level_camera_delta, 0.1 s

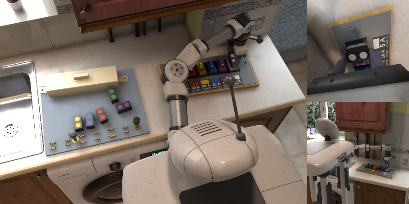R 344 1175 921, 1 100 0, 16 -1 -99, 62. Base. Camera 1252, -1 86 51, 100 1 0

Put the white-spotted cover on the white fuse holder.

R499509500500500500494 B500500500
